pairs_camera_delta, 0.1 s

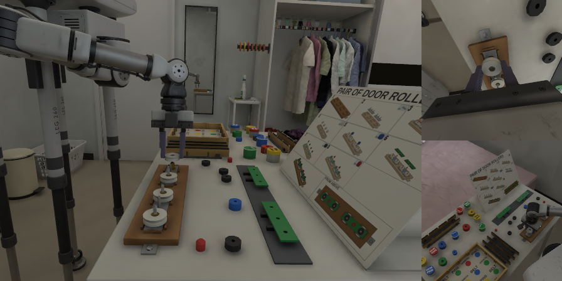R -107 37 692, -3 99 9, 100 3 5, 40. Base. Camera 274, 4 -97 -25

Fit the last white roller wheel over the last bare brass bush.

position x=+0 y=+6 z=+2 grip=-10 | base forward=+0 left=+0 turn_left=+0.0
